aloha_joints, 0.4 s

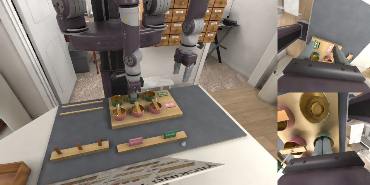R joints -48 33 59 84 -2 4 -40, 260 36 42, 0 0 -100, -100 0 0, 6. L joints 21 21 33 129 -4 -3 -99, 270 270 154, -1 -1 -100, 99 15 -1, 64. Torso joints 895. Base. Camera 796 -77 513, -76 20 -62, 24 97 1
[0.369, 0.369, 0.579, 2.254, -0.066, -0.055, -1.720, 0.69, -0.843, 0.571, 1.027, 1.469, -0.033, 0.071, -0.691, 0.06, 0.895, 0.000, 0.000, 0.000]

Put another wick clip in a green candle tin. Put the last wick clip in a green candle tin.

[0.369, 0.369, 0.579, 2.254, -0.066, -0.054, -1.719, 0.69, -0.841, 0.575, 1.019, 1.474, 0.006, 0.069, -0.732, 0.22, 0.895, 0.000, 0.000, 0.000]
